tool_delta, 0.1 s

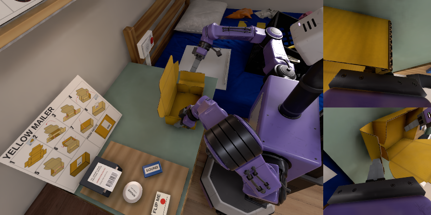R 113 646 731, -45 76 -47, -25 -61 -75, 0. L 9 728 440, -54 82 17, -30 0 -95, 14. Base. Camera 751, -8 80 60, 100 10 0

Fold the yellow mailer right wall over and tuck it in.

R495536520509499496518 L504500506500497501497 B500500500
